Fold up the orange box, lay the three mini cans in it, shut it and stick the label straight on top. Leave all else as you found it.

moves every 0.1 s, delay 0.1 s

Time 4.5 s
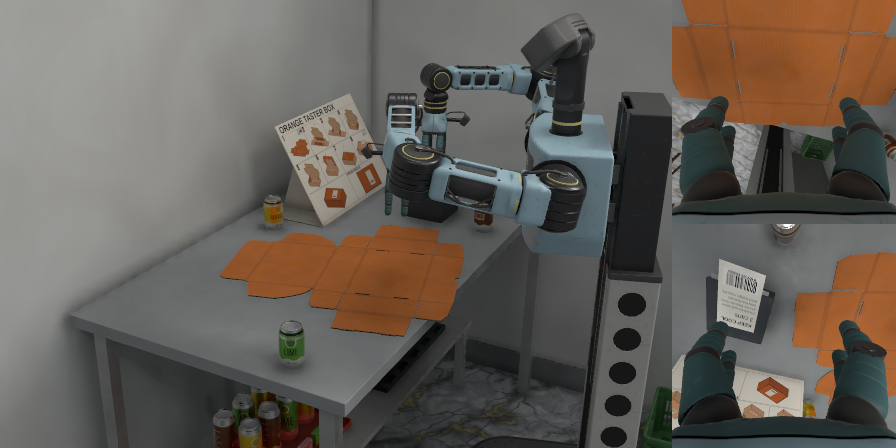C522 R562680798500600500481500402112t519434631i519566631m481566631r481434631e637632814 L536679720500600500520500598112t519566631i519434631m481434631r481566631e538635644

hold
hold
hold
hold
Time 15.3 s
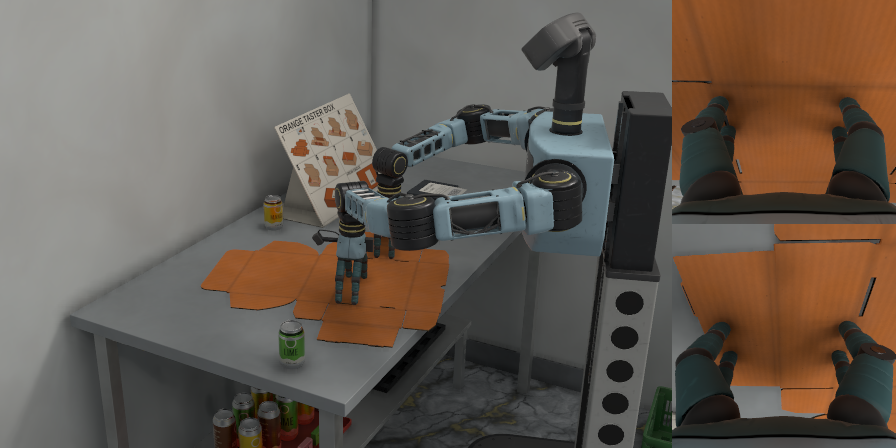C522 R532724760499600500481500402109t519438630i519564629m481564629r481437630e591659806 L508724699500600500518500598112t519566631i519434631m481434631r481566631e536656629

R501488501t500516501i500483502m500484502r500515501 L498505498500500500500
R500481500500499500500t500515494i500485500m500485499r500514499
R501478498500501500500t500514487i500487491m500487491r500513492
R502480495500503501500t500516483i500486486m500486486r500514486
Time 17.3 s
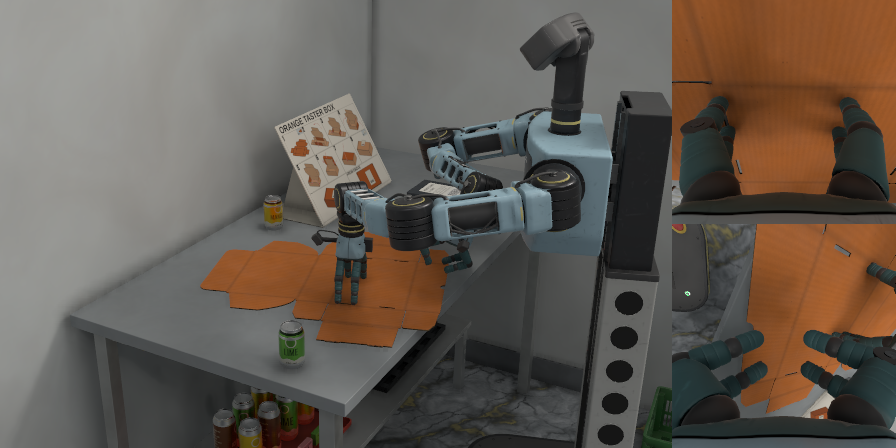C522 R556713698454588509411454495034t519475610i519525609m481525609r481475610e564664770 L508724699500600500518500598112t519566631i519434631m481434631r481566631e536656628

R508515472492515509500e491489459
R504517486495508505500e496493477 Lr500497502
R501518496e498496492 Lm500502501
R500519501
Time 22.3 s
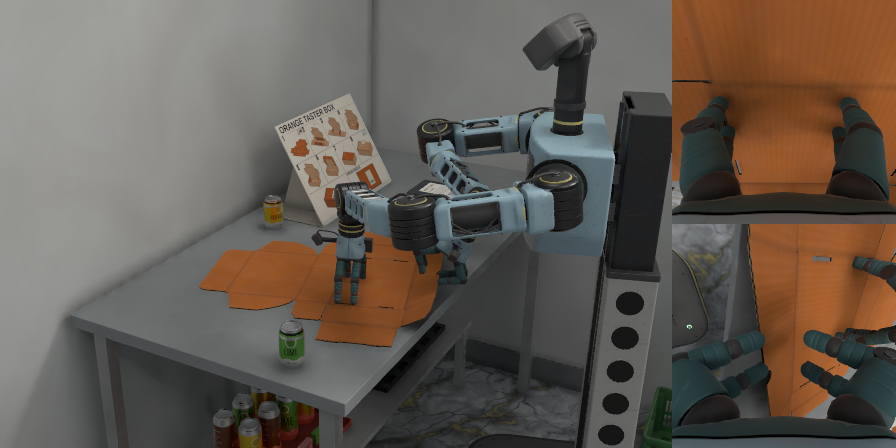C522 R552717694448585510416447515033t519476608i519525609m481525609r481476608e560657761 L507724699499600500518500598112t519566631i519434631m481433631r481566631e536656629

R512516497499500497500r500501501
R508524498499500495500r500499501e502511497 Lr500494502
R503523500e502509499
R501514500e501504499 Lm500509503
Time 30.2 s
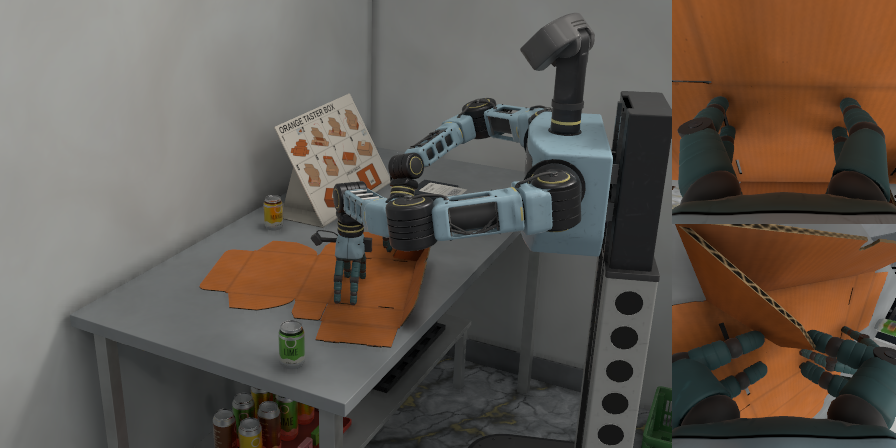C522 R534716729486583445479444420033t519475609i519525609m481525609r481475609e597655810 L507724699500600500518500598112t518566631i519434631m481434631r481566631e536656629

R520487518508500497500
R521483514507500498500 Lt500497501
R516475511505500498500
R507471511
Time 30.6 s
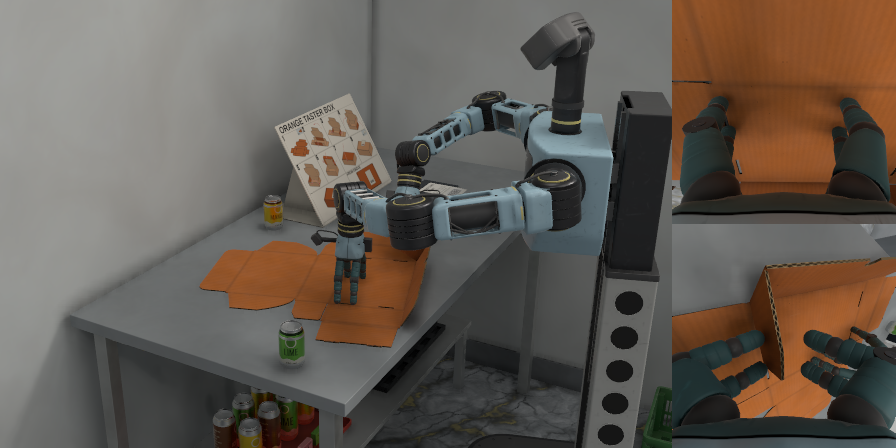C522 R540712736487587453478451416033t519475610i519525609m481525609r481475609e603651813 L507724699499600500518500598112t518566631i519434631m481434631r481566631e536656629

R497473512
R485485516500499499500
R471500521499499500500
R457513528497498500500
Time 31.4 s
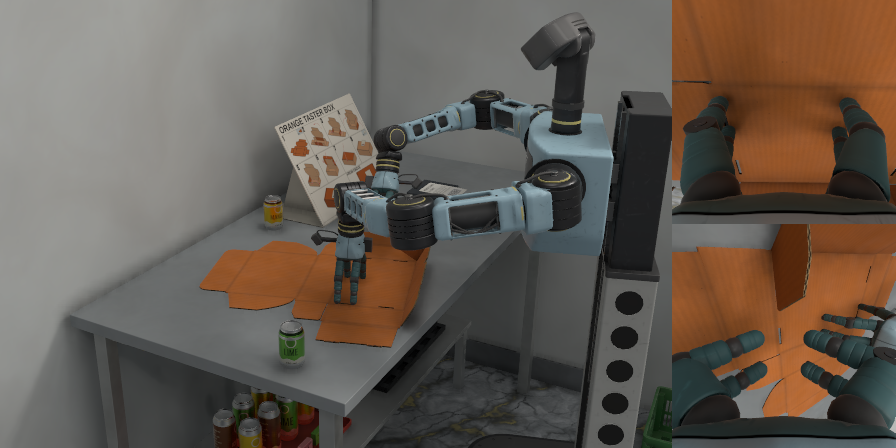C522 R525708751490586451481450416033t519475610i519525609m481525609r481475609e598651811 L507724699499600500518500598112t519566631i519434631m481434631r481566631e536656629

R442524538497498502500
R456523528 Lr500494503
R476526515
R491524505501500501500
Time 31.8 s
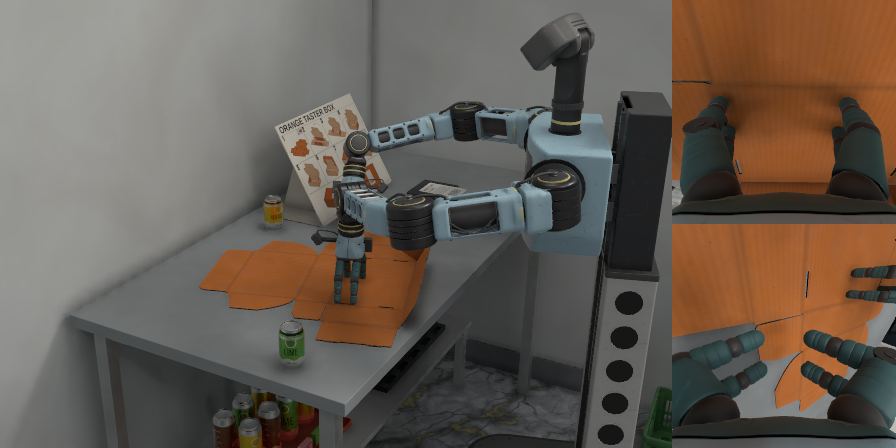C522 R505716763491584446484446418033t519475610i519525609m481525609r481475609e585656802 L507724699499600500518500598112t519566632i519434631m481434631r481566631e536656629

R498517501 Li500506501
R500508500 Lt501497500
hold
hold
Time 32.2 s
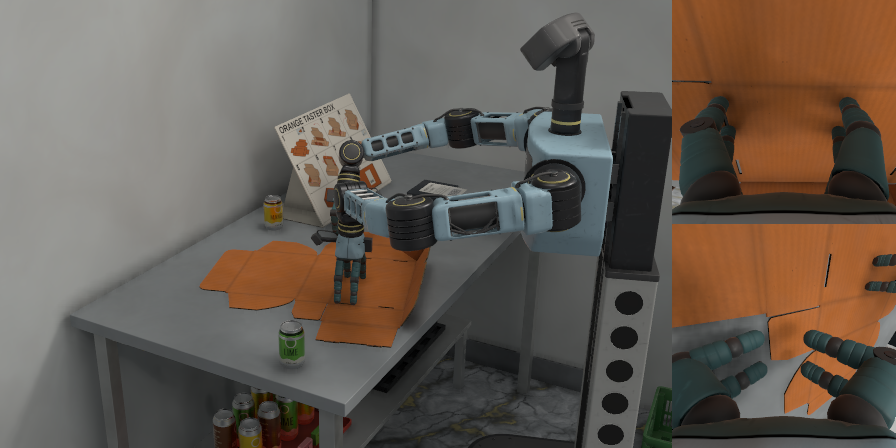C522 R503722765490584447484446417033t519475610i519525609m481525609r481475609e583659800 L507724699499600500518500598112t519566631i519434631m481434631r481566632e536656629

Li500505502m500511503r500493502
Lt500498501
hold
R499500499 Li500505503r500493502
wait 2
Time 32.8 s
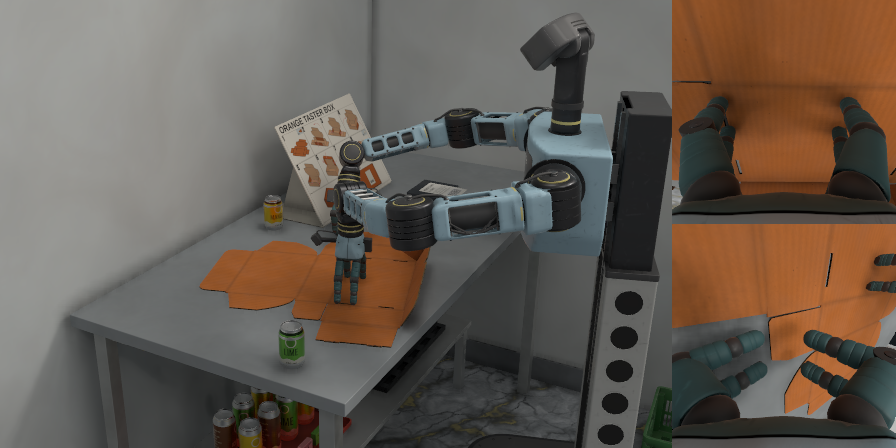C522 R503722765490584447484446417033t519475610i519525609m481525609r481475609e583659800 L507724699500600500518500598112t519566631i519434631m481434631r481566631e536656629

Lt499497502
Li500506502
hold
Lr500494502
R499501499 Lt500497501
R498506497
R497511495e495502495 Lm500510504
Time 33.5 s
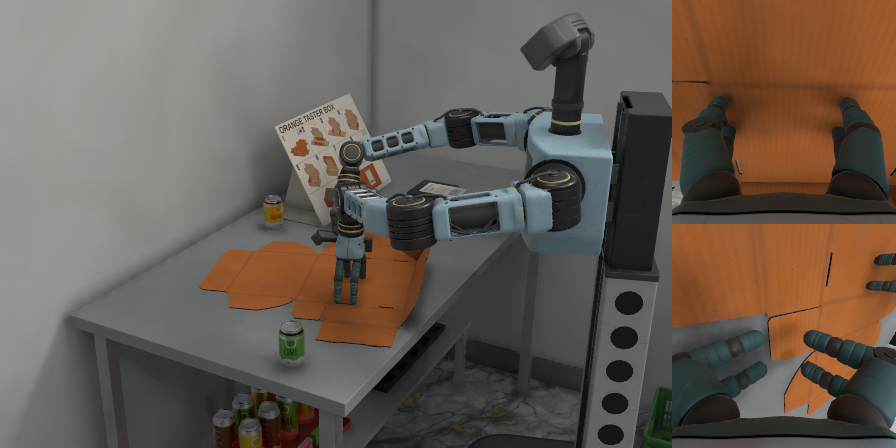C522 R503722765490584447484446417033t519475610i519525609m481525609r481475609e583659800 L507724699499600500518500598112t518566631i519434631m481434631r481566631e536656629

R496512493
R497509491
R497504488
R498501487
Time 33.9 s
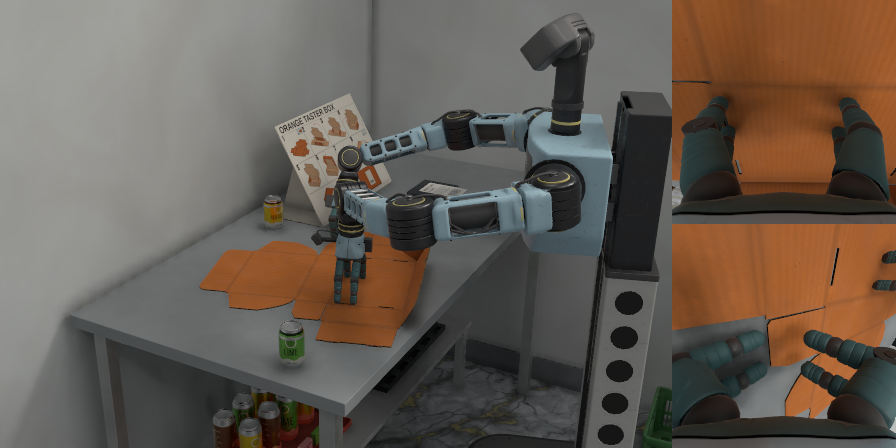C522 R502726763490584447484446417033t519475610i519525609m481525609r481475609e581660798 L507724699499600500518500598112t519566631i519434631m481434631r481566631e536656629

R498501490
Rt500499500 Lt500497500
R499501495
Lt500498500m500511503
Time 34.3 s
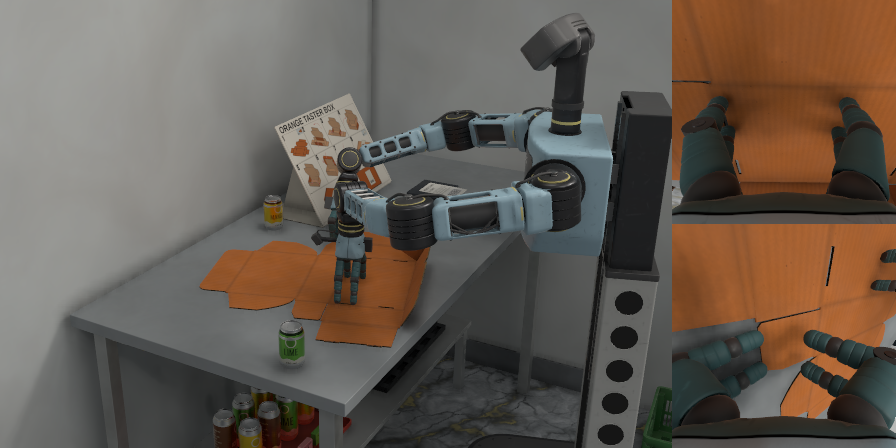C522 R501726761490584447484446417034t519475610i519525609m481525609r481475609e580660798 L507724699499600500518500598112t519566631i519434631m481433631r481565631e536656629

R499501495499499500500
hold
Li500507502
Lt500499501r500495502
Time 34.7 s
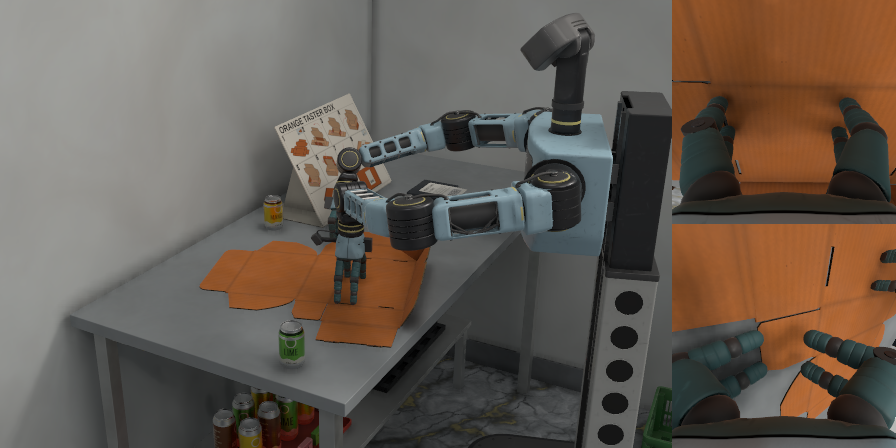C522 R501726761490584447484446417034t519475610i519525609m481525609r481475609e580660798 L507724699499600500518500598112t519566631i519434631m481434631r481566631e536656629

R499500495 Lm500512504r500495503
R499497496 Lt500498502
R499493496
R499488495t500501499r500501500
R499483494500500500500
R498478491501500500500 Li500506503m500511504
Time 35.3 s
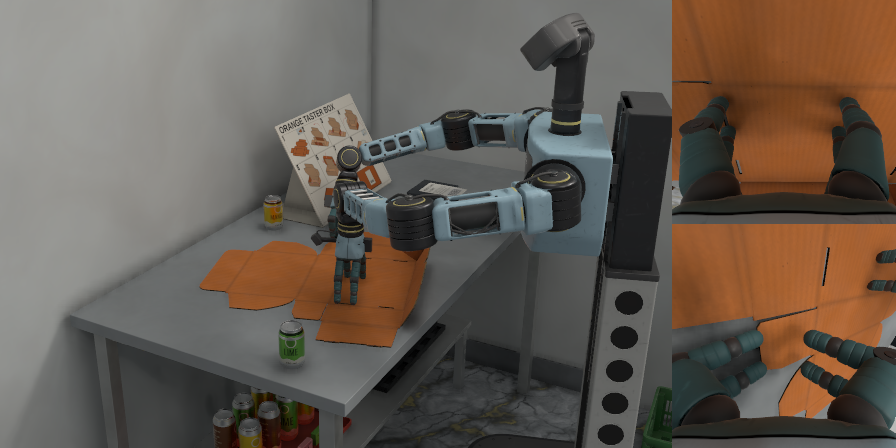C522 R501724761490584447485446417034t519474610i519525609m481525609r481474610e581660798 L507724699500600501518500598112t519566631i519434631m481434631r481566632e536656628

R498475487502499500500
R497474483503499499500 Lr500494502
R496476479504500499500t500501499e493484496 Lt500498500r500495501
R495479476504500499500
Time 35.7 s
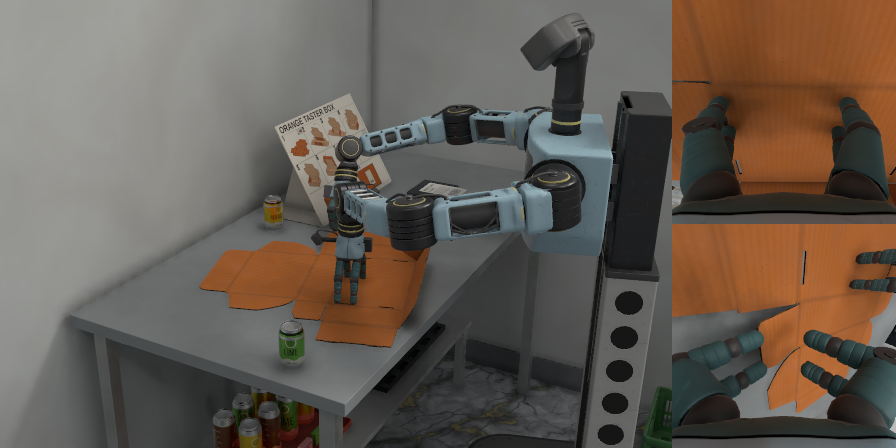C522 R501716758490585449485448416034t519475609i519525609m481525609r481475610e581656799 L507724699500600500518500598112t519566632i519434631m481434631r481566632e536656628

R496485478504500499500
hold
R500502497499499499500t500500501
R502512509497499500500
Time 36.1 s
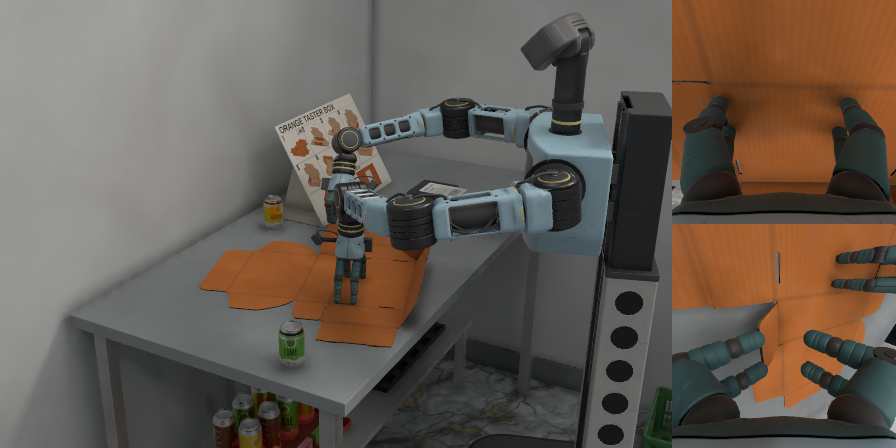C522 R500710753490588454484453413033t519476608i519525609m481525609r481476609e578652797 L507724699499600500518500598112t519566631i519434631m481434631r481566631e536656629

R503519515495500501500 Li500506502
R503522515495500501500t500499501 Lr500494502
R502521511t500499502r500499502
R501517507t500499502
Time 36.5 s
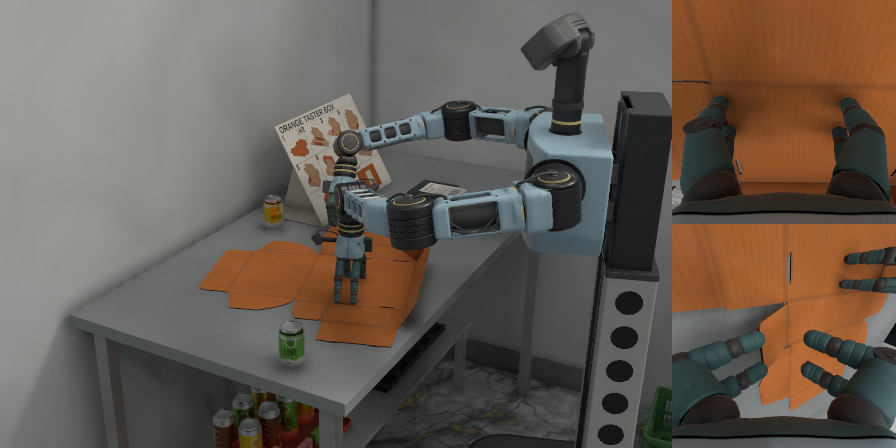C522 R501714757490586450484449415033t519476609i519525609m481525609r481475609e580654798 L507724699499600500518500598112t519566631i519434631m481434631r481566631e536656629

R501510506
R502503508500500500500
R502506509502500499500r500501500 Lm500511503
R502519509504500499500t500500499 Li500506501
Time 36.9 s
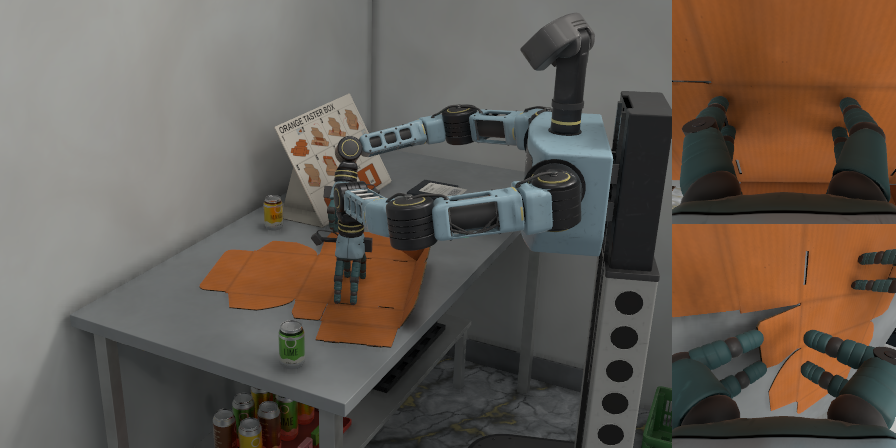C522 R501718760490585449485448416034t519475611i519525609m481525609r481474610e581657799 L507724699499600500518500598112t519566631i519434631m481434631r481566631e536656629

R501525506504500499500r500500499
R500520503t500500499 Lt499497502r500494503
R500510500502500500500r500500499 Li500506502
R500503500
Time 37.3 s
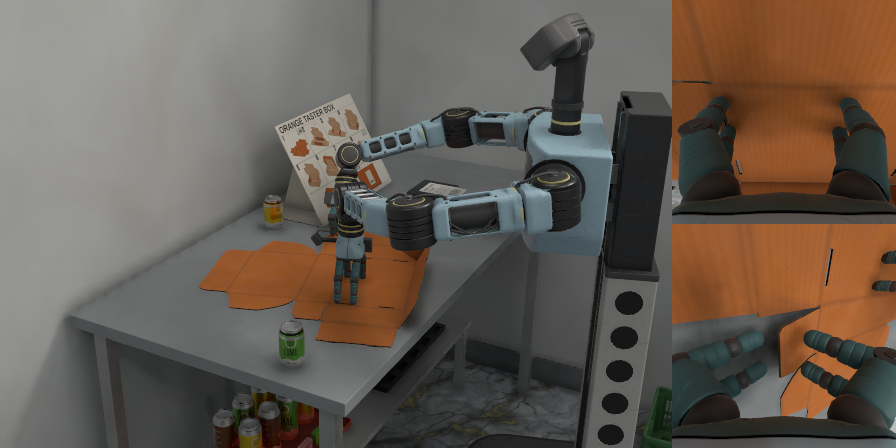C522 R502724762491587452484451414034t519475610i519525609m481525609r481475610e580659798 L507724699499600500518500598112t519567631i519434631m481434631r481567631e536656629

hold
Lt500497501
Lm500510504
Li500505503
R499501495 Lt500497501m500510504
R497502487501500499500
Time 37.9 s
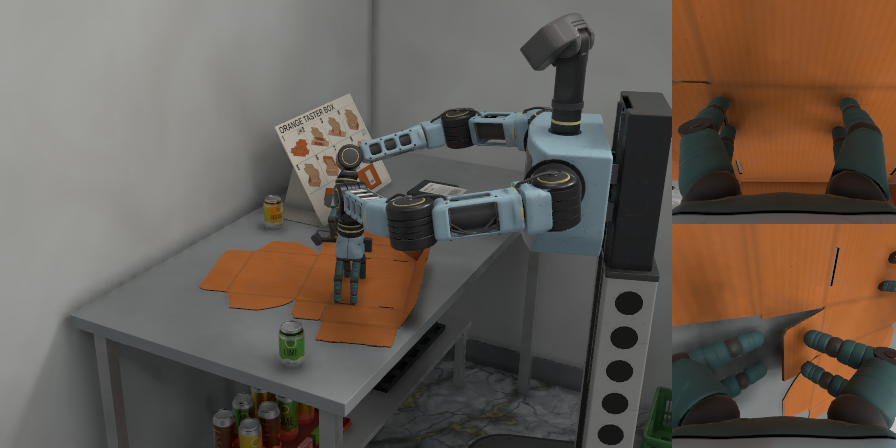C522 R502725762491588453484452414034t519475609i519525609m481525609r481475609e580659798 L507724699500600500518500598112t518566631i519434631m481434631r481566631e536656629

R496503481e491498492 Lr500494502
R495502479500500500500
R496497482498500501500
R497490487496500501500
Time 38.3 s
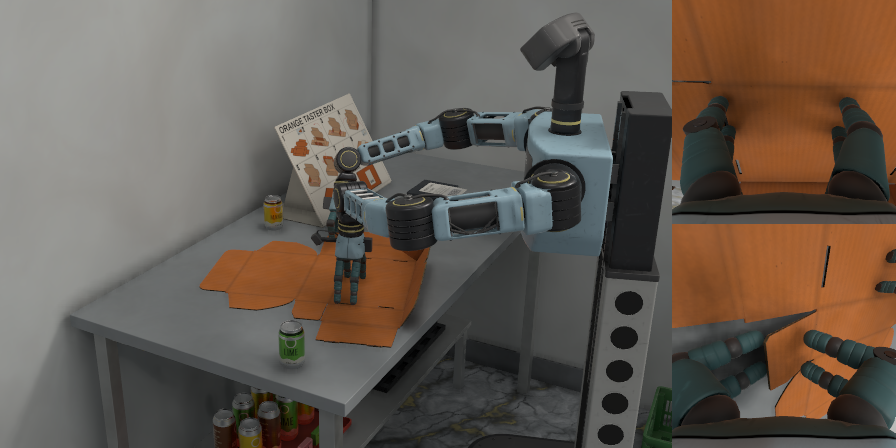C522 R501725758491588453484453413034t519475609i519525609m481525609r481475609e578659796 L507724699499600500518500598112t519566631i519434631m481434631r481566631e536656629

R498483490494500501500
R498479490493500501500 Li500506502m500510503
R498476487491500502500
R497475483490500502500
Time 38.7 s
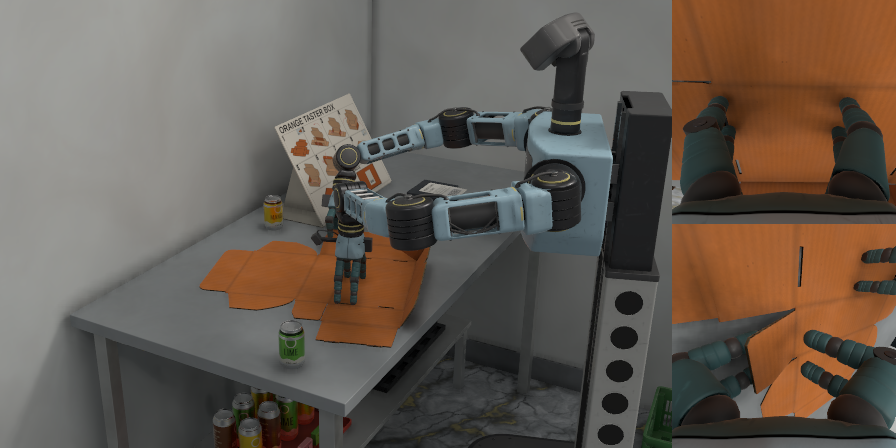C522 R500721754490585449485448416034t519475609i519525609m481525609r481475609e579658796 L507724699499600500518500598112t519566631i519434631m481434631r481566631e536656629

R495476477489500502500
R494479470488500502500
R492486463e491500491 Lt500497500r500494501
R492495460496500501500
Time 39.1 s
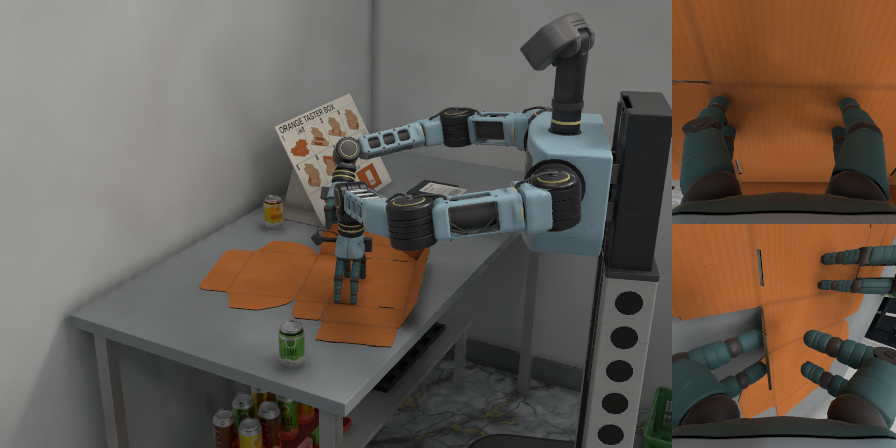C522 R499713747488578439486438423034t519475610i519525609m481525609r481475610e579658797 L507724699499600500518500598112t519566631i519434631m481434631r481566631e536656629

R492506460505500499500
R493517461513500497500 Lt500498501
R493525466519500496500
R494528473523500496500 Li500506502r500495503
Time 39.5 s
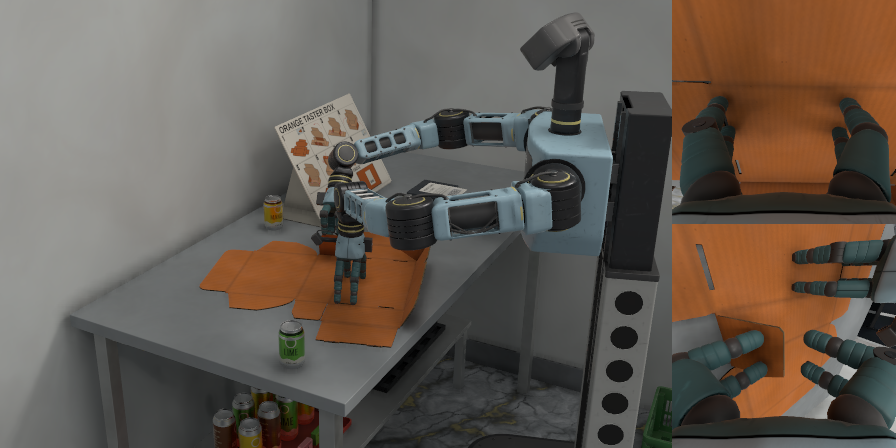C522 R496713734489579440485439422034t519475609i519525609m481525609r481475609e574657791 L507724699499600500518500598112t519566630i519434631m481434631r481566630e536656629

R496528481523500496500
R497526487521500496500 Lr500494503
R498521492516500497500e484495472 Lt500497502
R499513496510500499500
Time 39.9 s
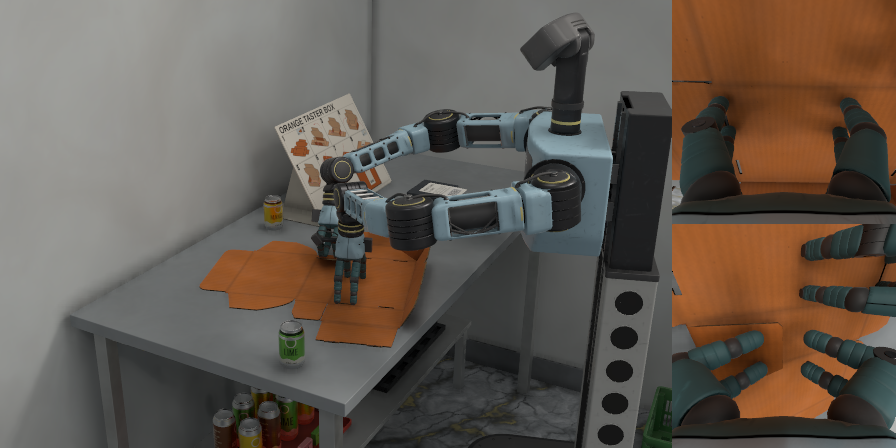C522 R495723727493592462483461409034t519475609i519525609m481525609r481475609e566656780 L507724699499600500518500598112t519566630i519434631m481434631r481567631e536656629

R500505499505500500500
Rr500499501 Li500505501
hold
Rt500499502r500499502
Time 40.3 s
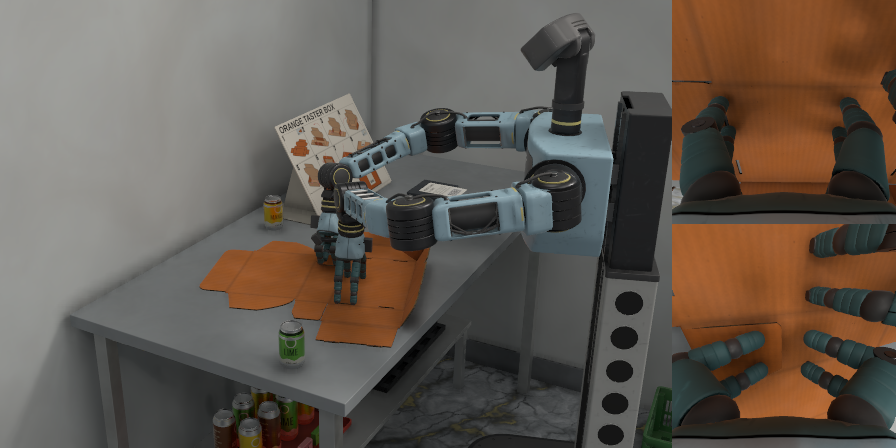C522 R495725726494595470483470406033t519476608i519525609m481525609r481476609e564654776 L507724699499600500518500598112t519566631i519434631m481434631r481566631e536656629

R500501500499500500500
R501489503495500501500t500498502 Li500505502
R501477507493500501500r500498502 Lm500509503r500493503
R503471517496500501500 Lt500496501
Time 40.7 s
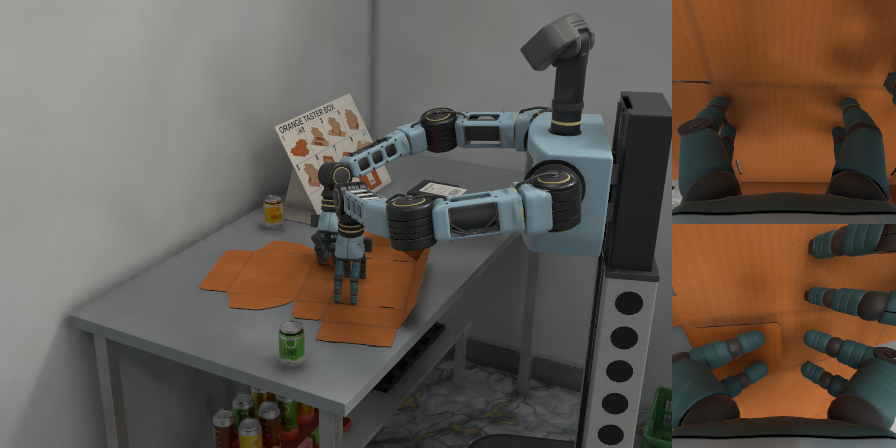C522 R495724726494595469483468407034t519475610i519525609m481525609r481475610e564654776 L507724699500600500518500598112t519566631i519434631m481434631r481566631e536656629

R505474526502500499500r500500499
R507484532508500498500t500501499
R506491532511500497500
R506493528510500498500
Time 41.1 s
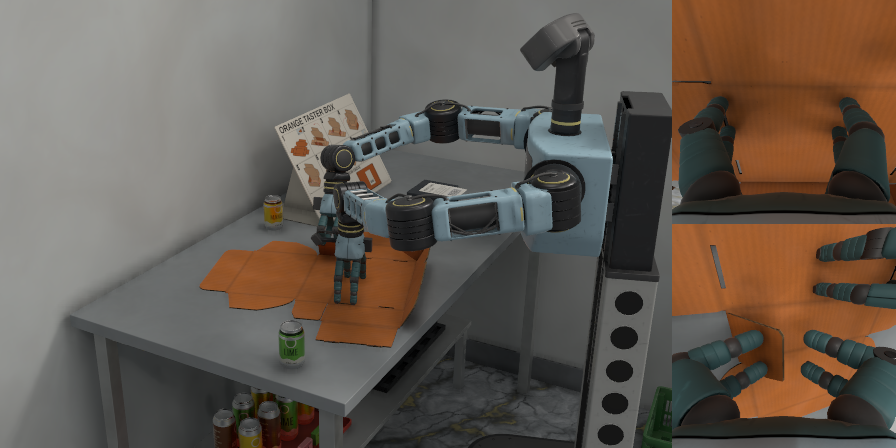C522 R497716735494595471483470406034t519474610i519525609m481525609r481475610e567650783 L507724699500600500518500598112t519566631i519434631m481434631r481566631e536656629

R504488523507500498500
R502478517503500499500e504486506 Li500505503
R502469514499500500500e506485509 Lr500493502
R510471518496500501500e516487521
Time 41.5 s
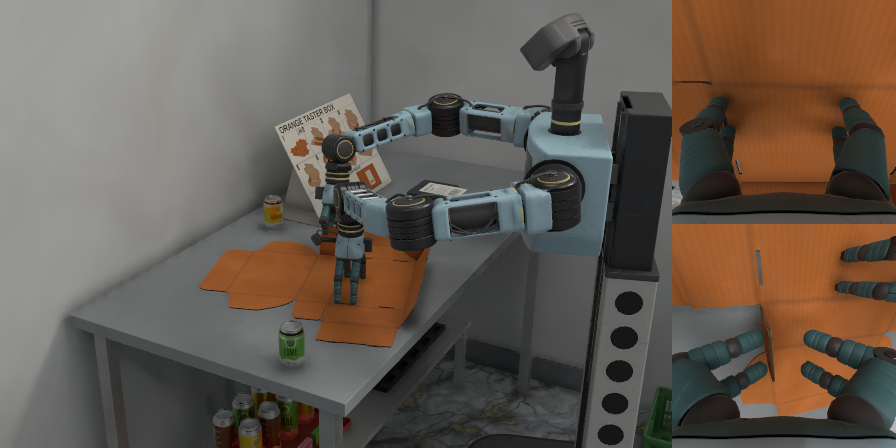C522 R498711743495597478482478404034t519475609i519525609m481525609r481475609e569646786 L507724699500600500518500598112t519566631i519434631m481434631r481566631e536656629

R522480526493500501500e528494534
R535494536491500501500e540500544 Lt499497501m500509504
R543505543489499502500 Lr500494502
R549515547487499502500
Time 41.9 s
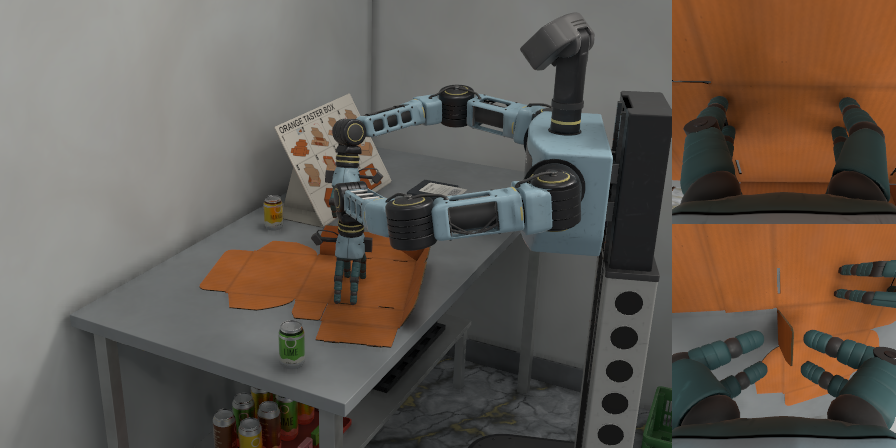C522 R505704752494595471483470406034t519475609i519525609m481525609r481475609e576643795 L507724699499600500518500598112t518566631i519433631m481434631r481566631e536656629

R552522549486500502500 Lt500498501
R553526550486500502500 Li500506502m500510503
R552526550487500502500
R548524545488499501500
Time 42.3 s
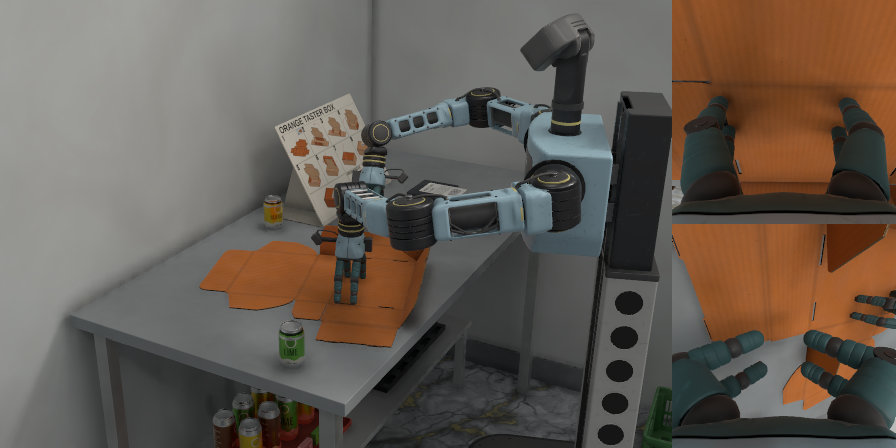C522 R522711768491589456484455412034t519475609i519525609m481525609r481475609e597648810 L507724699499600500518500598112t518566631i519434631m481434631r481566631e536656629

R541521538490500501500 Lm500510503
R526523524e523502506 Lt500498501
R512525511e506503501 Lr500495502
R502520502 Li500506501
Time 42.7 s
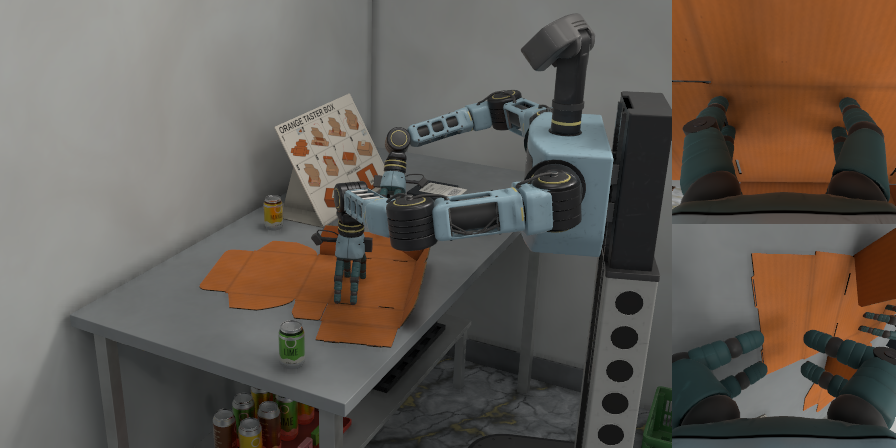C522 R534719780489584447485446417034t519475609i519525609m481525609r481475609e613651816 L507724699499600500518500598112t519566631i519434631m481434631r481566631e536656629

hold
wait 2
R499500499
Li500505502
R500503498
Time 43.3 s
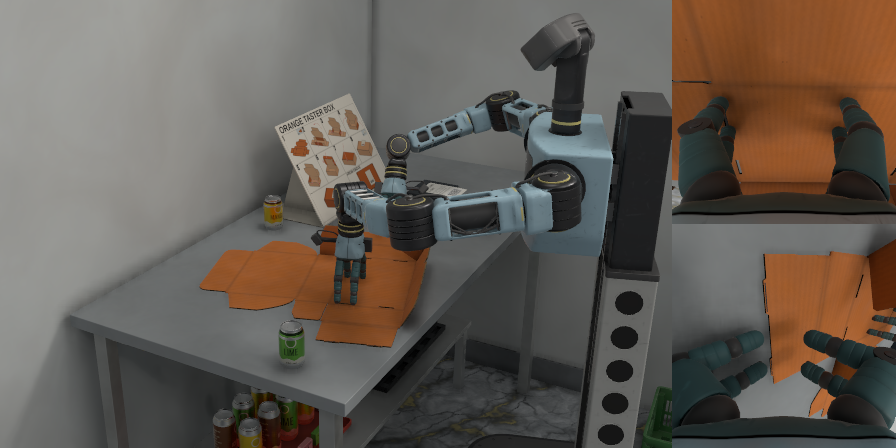C522 R534722780490584447485446417034t519475609i519525609m481525609r481475609e612652816 L507724699500600500518500598112t519566631i519434631m481434631r481566631e536656629

R501509496
R501512493 Li500505503
R499510490 Lr500494503
R497505488
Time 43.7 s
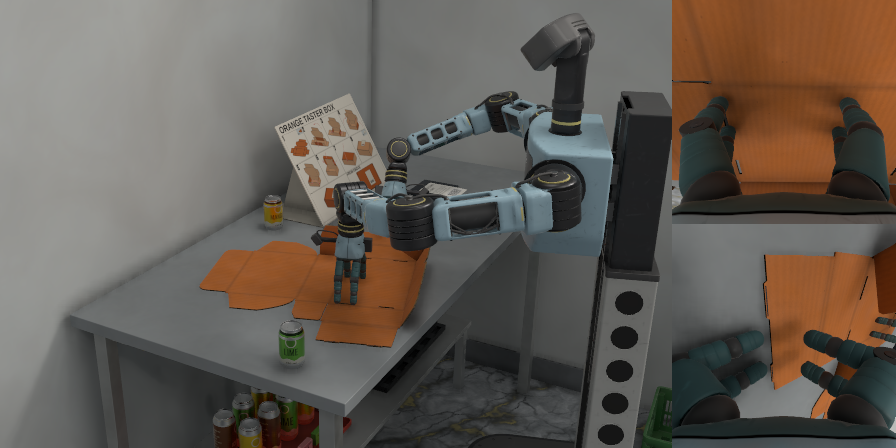C522 R535725779490584447485446417034t519475609i519525609m481525609r481475609e612653815 L507724699500600500518500598112t519566631i519434631m481434631r481566631e536656629

R497502486
R497500487
Lr500494502
hold
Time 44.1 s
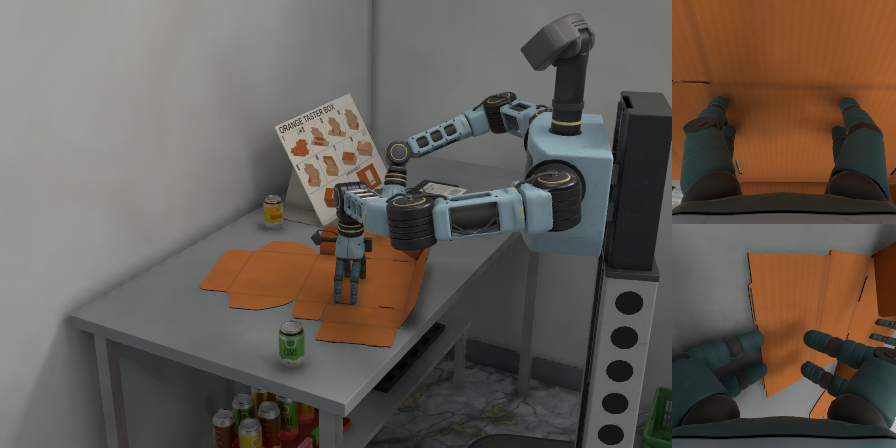C522 R534726776490584447485446417034t519475609i519525609m481525609r481475609e611653815 L507724699499600500518500598112t519566631i519434631m481434631r481566632e536656629

R499501494 Li500506502
Lm500510503
hold
R499500495 Lr500495501
R499498496
R499496497 Li500507502
R499491497r500501500 Lt500499501r500496502
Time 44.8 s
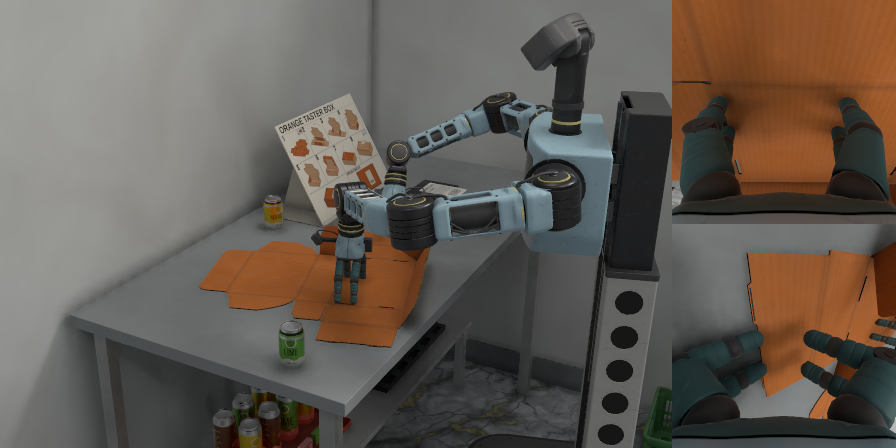C522 R534726776490584447485446417034t519475610i519525609m481525609r481474610e611653815 L507724699499600500518500598112t519566631i519433631m481434631r481565631e536656628

R499486496
R498480493500500500500
R498477490501500499500 Lt500498500
R497474486503500499500
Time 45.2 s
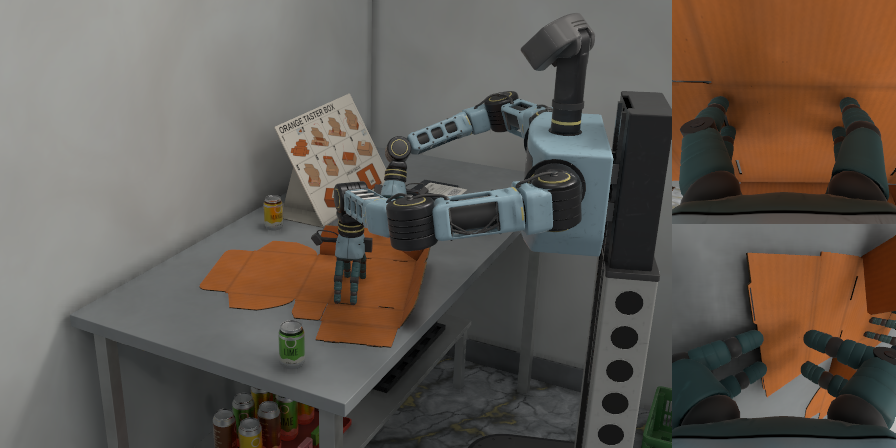C522 R534722775490584447485446417034t519474610i519525609m481525609r481474610e611652815 L507724699499600500518500598112t519567631i519434631m481434631r481566631e536656628

R496474481504500499500r500502499
R494475475505500499500 Lm500510504
R494479472506500499500
R493484470505500499500t500501500
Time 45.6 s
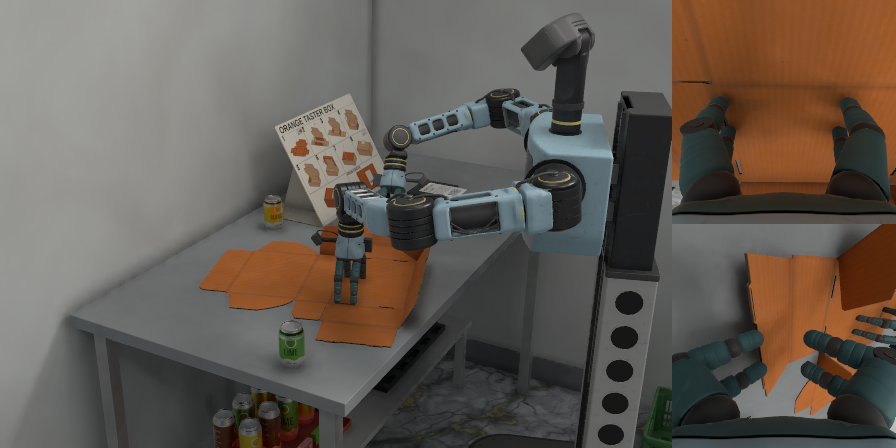C522 R533713771490587451484450415034t519475609i519525609m481525609r481475609e611650815 L507724699499600500518500598112t519566631i519434631m481434631r481566631e536656629

R494489472505500499500e483493496 Lt500498501r500495502
R495495480t500500501
R498500490
R501505506498500500500r500500501
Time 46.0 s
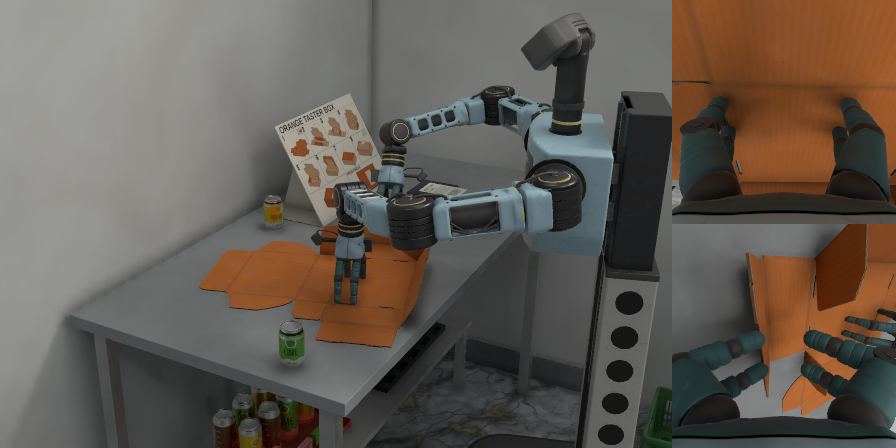C522 R532708763491590457483456412032t519476608i519525609m481525609r481476609e606648814 L507724699500600500518500598112t519566631i519434631m481434631r481566631e536656629

R503509517495499501500t500499502r500499501 Li500505502m500509503r500494502
R504515524494500501500t500498502
R504520524493500501500
R504523520494500501500t500498502r500499501
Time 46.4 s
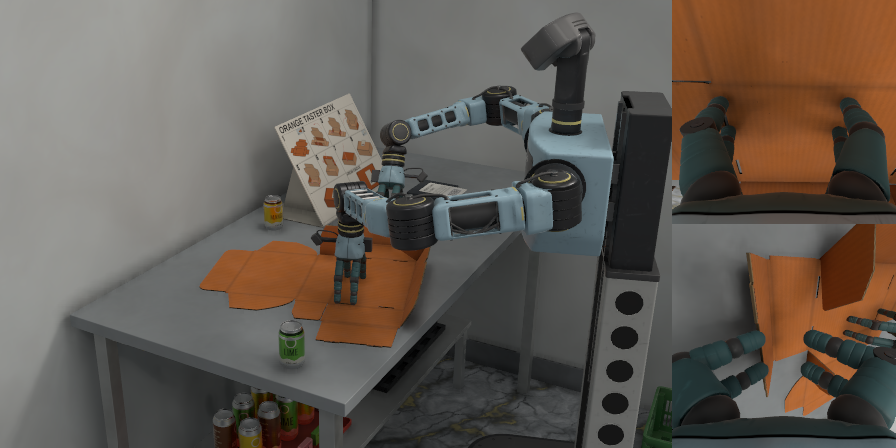C522 R533710767491588454484453413032t519476609i519525609m481525609r481476609e609648815 L507724699500600500518500598112t519566631i519434631m481434631r481566631e536656629

R503523515495500501500r500499501
R502519510
R501513507 Lt500498501
R501506507
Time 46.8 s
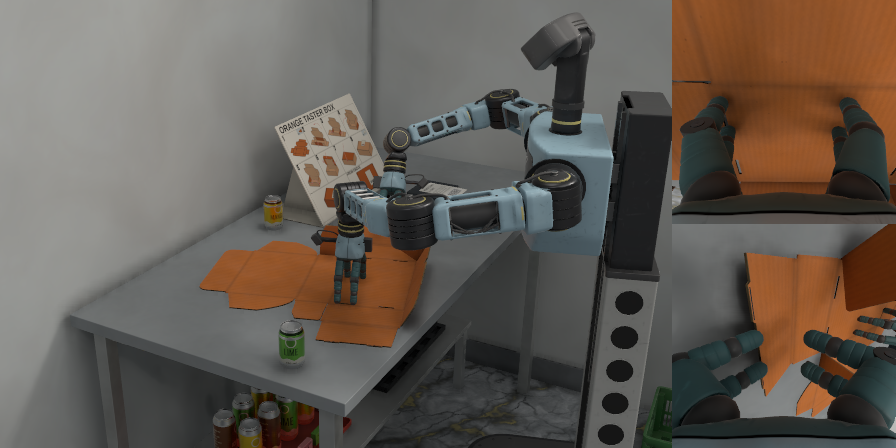C522 R534717773490585449484448416034t519474610i519525609m481525609r481475610e611651815 L507724699500600500518500598112t519566631i519434631m481434631r481566631e536656629

R502502510501500500500 Li500506503
R502512510503500499500t500501499
R502523508505500499500
R500523503
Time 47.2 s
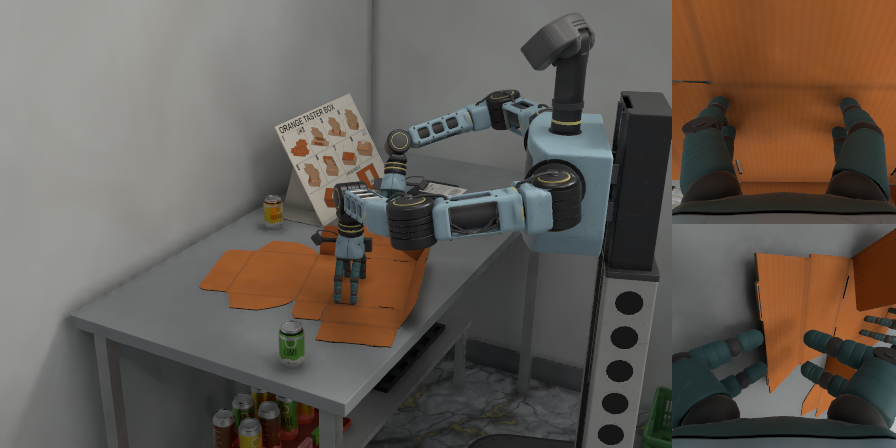C522 R534719776490586449485449416034t519474611i519525609m481525609r481475610e612651816 L507724699499600500518500598112t519566631i519434631m481434631r481566631e536656629

R500514501 Li500506502
hold
R500501500
hold
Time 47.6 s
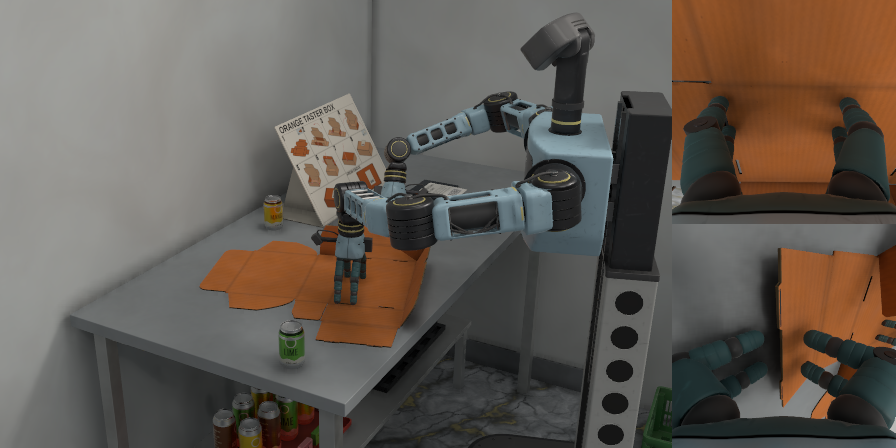C522 R535725777491587452484451414034t519475610i519525609m481525609r481475610e611653815 L507724699499600500518500598112t519566631i519434631m481434631r481566631e536656629

Lm500509503
R499501495501500500500
R498502488502500500500 Lt500497501
R496503482e491499498
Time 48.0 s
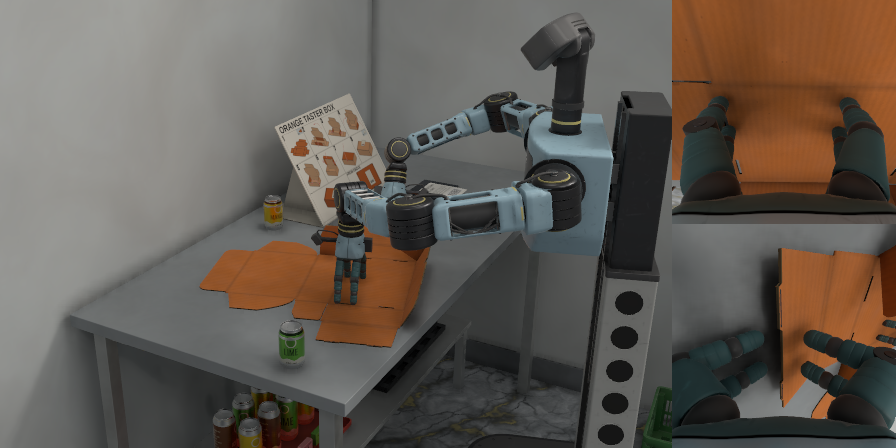C522 R534725777491588453484452414034t519475610i519525609m481525609r481475610e611653815 L507724699499600500518500598112t519566631i519434631m481434631r481566631e536656629

R495502480500500500500e491498498 Li500506501m500509502
R496497482498500500500
R498489488496500500500
R498482487494500501500 Lm500509503
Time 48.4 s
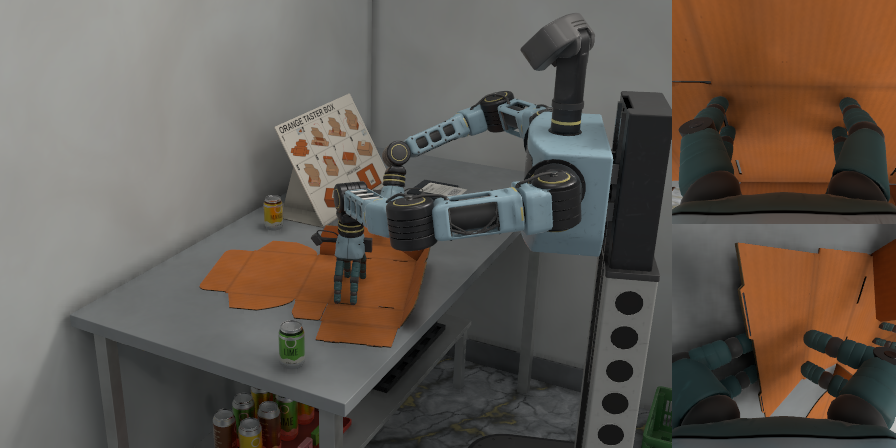C522 R533725771491588453484452414034t519475610i519525609m481525609r481475610e608652815 L507724699499600500518500598112t519566631i519434631m481434631r481566631e536656629

R496477482491500502500
R494471474
R493464469498500500500 Li500506503
R492458463503500499500r500500499 Lm500509504
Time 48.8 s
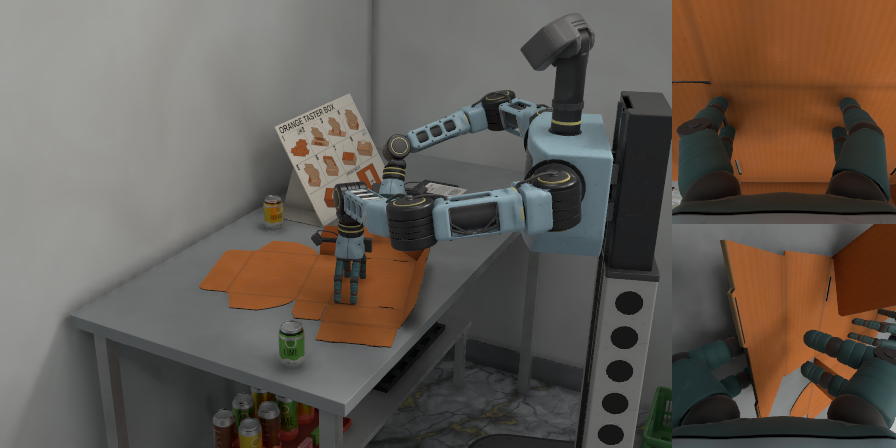C522 R532717765489584446485445418034t519475610i519525609m481525609r481475610e609652815 L507724699500600501518500598112t519566631i519434630m481434630r481566631e536656629

R491456457506500499500
R489459449505500499500r500501499e472483491 Lr500495502e501504500
R488466442 Lm500510504
R488477438
